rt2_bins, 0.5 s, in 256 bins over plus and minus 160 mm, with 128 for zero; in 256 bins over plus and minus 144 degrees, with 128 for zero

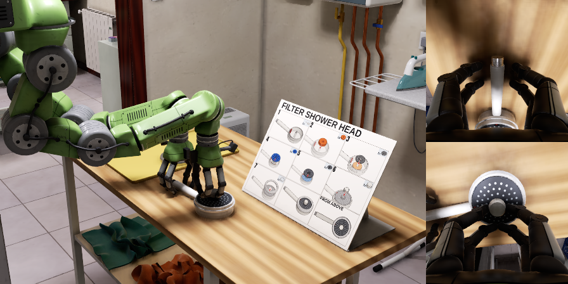R 461 -293 61, 0 0 -100, -13 -99 0, 24, tips 18 -19 147, 18 21 147, -18 8 142, -18 -6 142. L 468 -133 17, 0 0 -100, 100 6 0, 50, tips 18 33 147, 18 -33 147, -18 -33 147, -18 33 147. Base. Camera -371 -1481 806, 54 75 -38, 81 -58 0

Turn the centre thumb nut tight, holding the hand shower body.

0 129 131 128 128 128 116 237 128 132 126 128 122 125 128 123 126 128 133 126 128 129 127 128 128 128 170 128 124 128 128 132 128 128 132 128 128 124 128 128 128 128
